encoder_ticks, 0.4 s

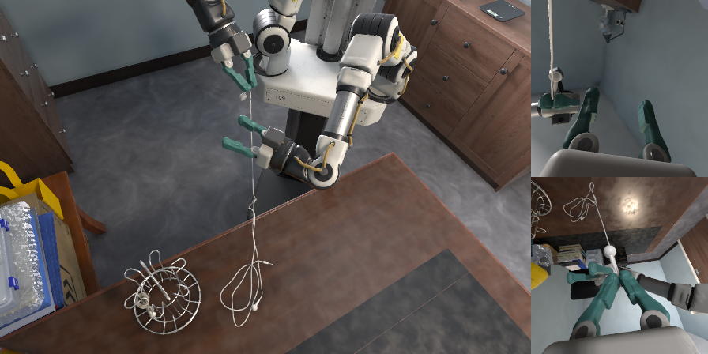R joints 68 -18 44 115 -124 -80 83, 406 -147 487, 34 58 -74, -87 50 0, 0. L joints -29 46 -21 78 -71 -97 59, 506 -140 443, -18 -98 9, 98 -18 0, 54. Torso joints 708. Camera 940 8 948, -56 -10 -82, -26 96 6
2825,1842,2544,3360,632,1134,2990,0,1719,2573,1812,2940,1242,940,2718,54,708

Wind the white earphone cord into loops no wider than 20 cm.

2825,1841,2542,3361,633,1133,2988,0,1686,2576,1826,2930,1259,990,2719,54,708
